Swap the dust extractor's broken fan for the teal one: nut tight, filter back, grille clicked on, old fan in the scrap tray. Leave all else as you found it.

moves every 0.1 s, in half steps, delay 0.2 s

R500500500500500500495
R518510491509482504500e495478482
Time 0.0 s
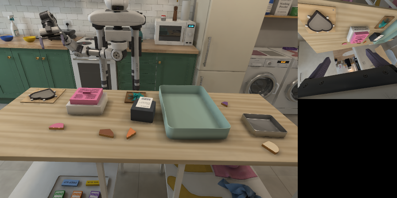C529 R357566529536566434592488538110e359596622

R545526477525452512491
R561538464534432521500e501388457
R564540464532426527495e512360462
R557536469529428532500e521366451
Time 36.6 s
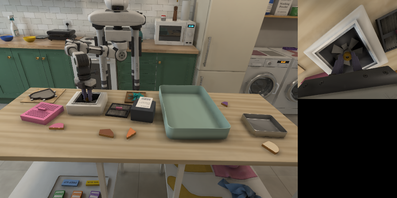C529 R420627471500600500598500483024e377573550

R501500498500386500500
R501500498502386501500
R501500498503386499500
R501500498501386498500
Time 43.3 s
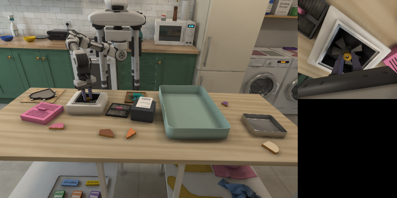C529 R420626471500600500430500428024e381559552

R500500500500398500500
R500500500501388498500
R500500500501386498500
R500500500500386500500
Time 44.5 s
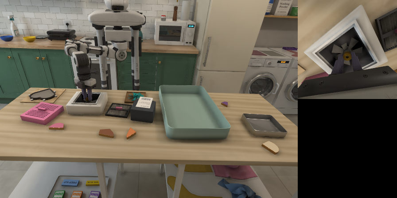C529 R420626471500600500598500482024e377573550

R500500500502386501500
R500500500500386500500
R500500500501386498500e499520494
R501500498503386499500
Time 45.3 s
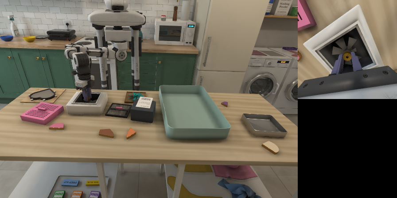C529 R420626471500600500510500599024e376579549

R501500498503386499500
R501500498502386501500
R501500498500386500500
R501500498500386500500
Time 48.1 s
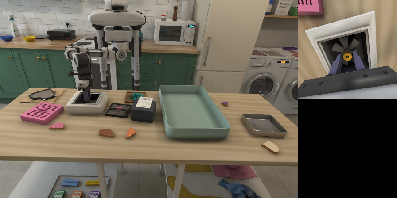C529 R420626471500600500522500598034e376578549

R500500500500614500500
R500500500500614500500
R500500500499614502500
R500498500499614502500
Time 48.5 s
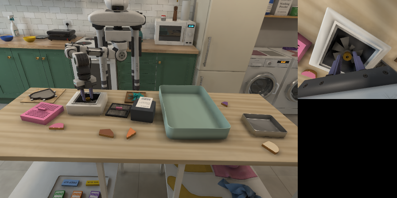C529 R420626471500600500586500550034e377575549

R500500500500614500500
R500500500498614499500e501488503
R500500500497612501500
R500500500499612502500
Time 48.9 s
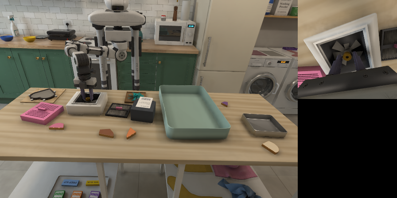C529 R420626471500600500596500471034e377571550

R500500500500614500500
R500498500500614500500
R500500500500614500500
R498500499499614502500
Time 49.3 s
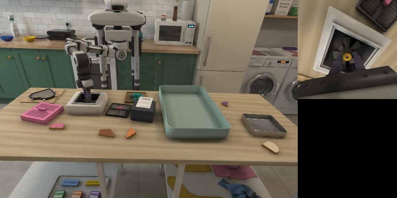C529 R420626471500600500544500410034e378567551

R500500500500614500500
R500498500498614499500
R500500500498606499500
R500500500500568500500
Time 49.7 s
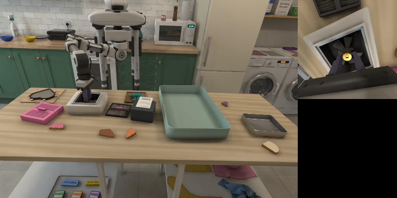C529 R420626471500600500464500407034e380561552

R500500500500526500500
hold
hold
R500500500500500500466
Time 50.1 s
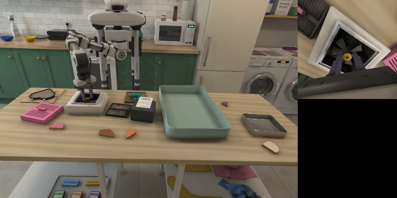C529 R420626471500600500430500429034e381559552

hold
hold
hold
hold
hold
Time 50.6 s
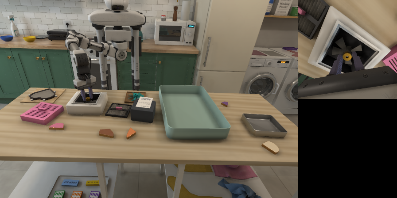C529 R420626471500600500430500429024e381559552

R500500500500492500500
R500500500500456500500e495516497
R500500500502418501500
R500500500502398501500
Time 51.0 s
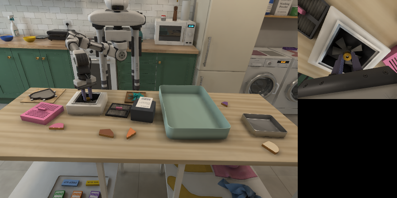C529 R420626471500600500434500425024e380560552

R500500500500392500500
R500500500500392500500
R500500500500392500500
R500500500503392499500
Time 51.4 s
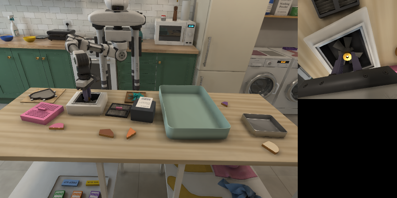C529 R420626471500600500501500400024e379565551

R500500500503392499500
R500500500503392499500
R500500500500392500500e495528494
R500500500500392500500
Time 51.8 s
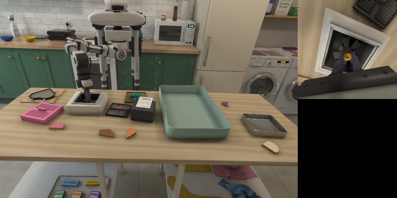C529 R420626471500600500571500430024e378570551

R500500500500392500500
R500500500500392500500
R500500500502392501500
R500500500502392501500
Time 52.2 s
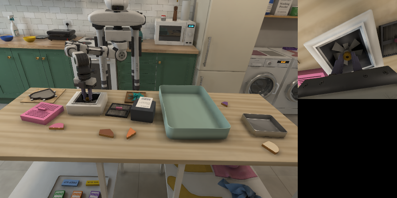C529 R420626471500600499600500500024e377574550

R501500498503392499500
R501500498501392498500
R501500498500392500500
R500500500500392500500
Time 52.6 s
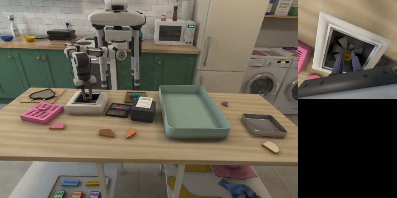C529 R420626471500600500571500570024e376577549

R500500500501392498500
R501500498501392498500
R501500498503392499500
R501500498503392499500
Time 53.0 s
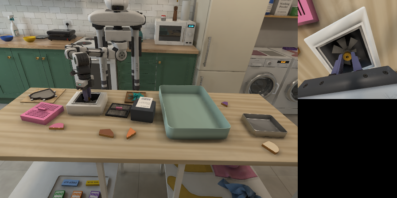C529 R420626471500600499501501600024e376580549

R501500498502392501500
R501500498500392500500
R501500498501392498500
R500500500503392499500
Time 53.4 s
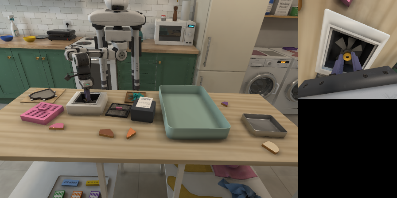C529 R420626471500600500431500572024e376582548

R500500500500400500500
R500496500500436500500
R500492500
R500492500500496500500
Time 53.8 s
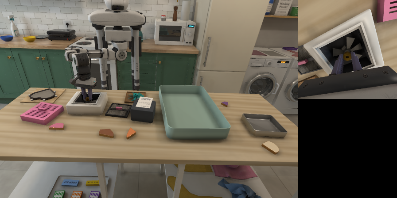C529 R420626471500600500400500508024e376583548

hold
R500500500
hold
R500498500
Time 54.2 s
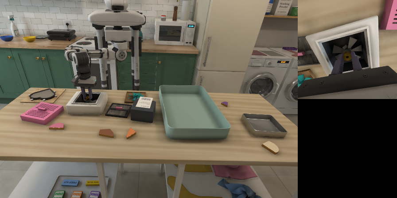C529 R420625471500600500400500503024e376583548

R500488500
R496474502e501472506
R471454507500504500500e496456517
R440440513500508500500e486454534
R413454518500510500500e477474545
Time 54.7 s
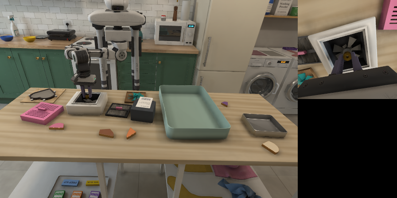C529 R418619472500600500400500504024e376578550

R398480522500508500500e471498546
R389498524500508500500e469506549
R390508522500508500500
R400532522502510501500
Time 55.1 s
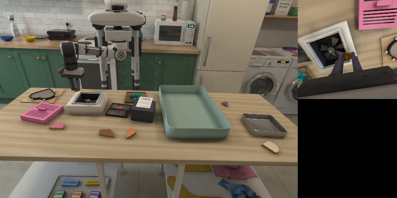C529 R397613476500600500401500510024e370575559

R418560517502510501500
R449588511500508500500
R477598506500508500500
R494582501
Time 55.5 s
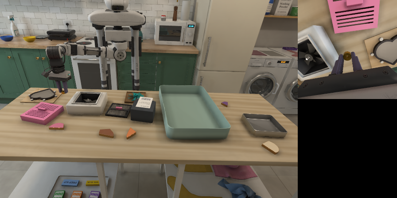C529 R380625479500600500401500517024e366581566

R500552500
R500526500
R500512500499500502512
hold
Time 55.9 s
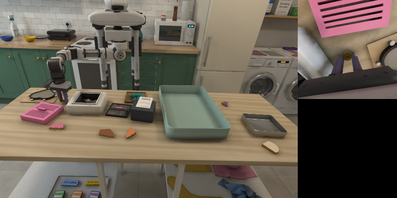C529 R380637479500600500402500519024e364587567

R500500500500500500500
hold
hold
hold
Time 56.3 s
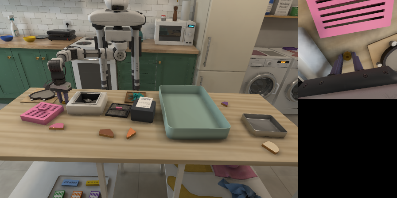C529 R379638479500600500402500519036e364587567

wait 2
R500474500
R503446499497500501505
R519428496486496503500
R538426494475492505510
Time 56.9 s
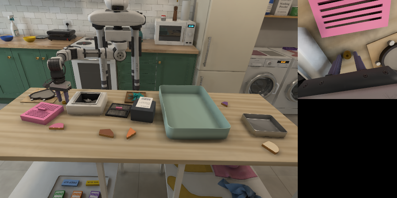C529 R380633479500600499402500519036e365585567

R549430492468490505500
R552438492468490505512
R561448493469490503500
R569456491467490502500
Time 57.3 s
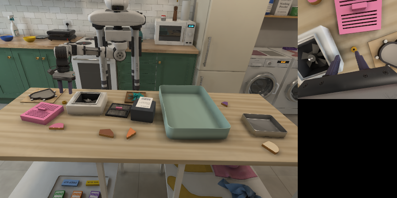C529 R389618478497598479401500513048e363580574

R578468493467490502500
R582482493467490502500
R582494493467490502500e494522508
R575500493467490502500e495530504
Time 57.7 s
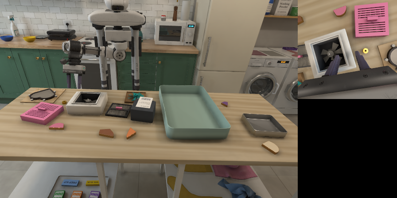C529 R405611477497590456400500506048e362580577

R564508495474492499500
R551514496481494499500
R530512499
R511506498496500499500
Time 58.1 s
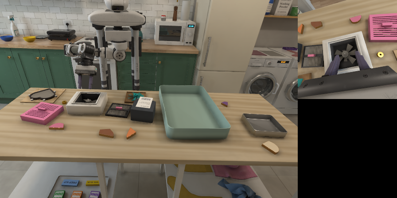C529 R418612476500580440400500500048e361585577

hold
R500502500
hold
hold
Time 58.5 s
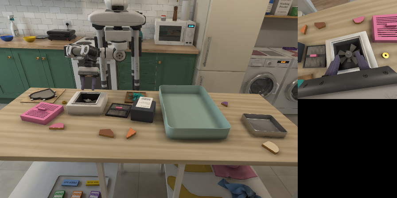C529 R420613475500579438400500500048e361586577

hold
R500524490
R498548482
R500560476
R500558478500498500500
R500546483
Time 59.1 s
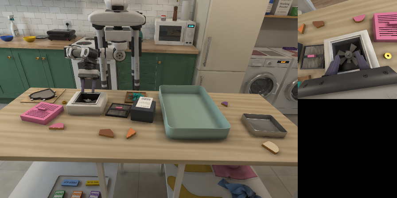C529 R420619473500579438400500500048e361590575

R499534487
R500518493
R501506498
hold
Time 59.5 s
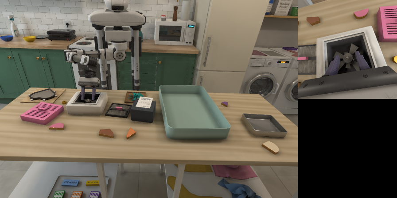C529 R419628469500579438400500500048e362594574

R500498500500500500460
R500500500500500500460
R500500500500500500460
hold
R500500500500500500466
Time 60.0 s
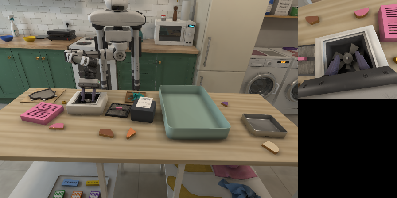C529 R420628469500579438400500500034e362594574

hold
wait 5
R500476500
R500452500
R500440500e503470495
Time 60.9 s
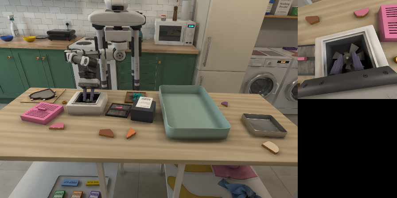C529 R420628469500579438400500500028e362593574

R503440499e506472492
R521432497500498500500e509468480
R547426496500494500500e515458467
R578446493500490500500
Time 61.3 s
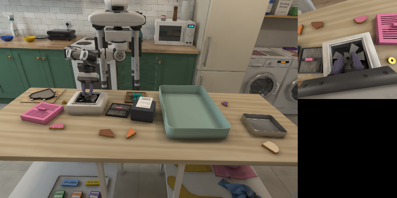C529 R420616469500579438400500499028e363586571

R598476492500490500500
R607490488500492500500
R609496490500494500500
R609500490500492500500
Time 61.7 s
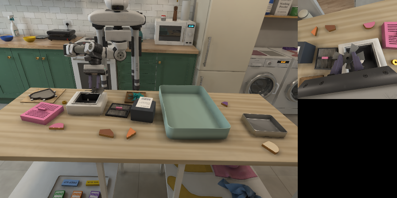C529 R437606468504579439400500493028e369579559

R609500490498492499500
R609500490498492499500e560488430
R610498491500492500500e565490430
R610500491500492500500
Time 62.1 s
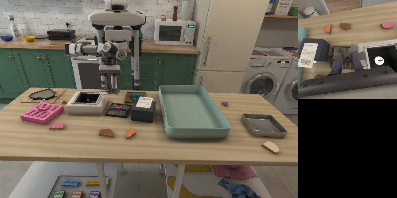C529 R460606466507579439401500488028e381575545

R608500491500492500500
R608500491498492499500
R609498490498492499500
R609500490500492500500
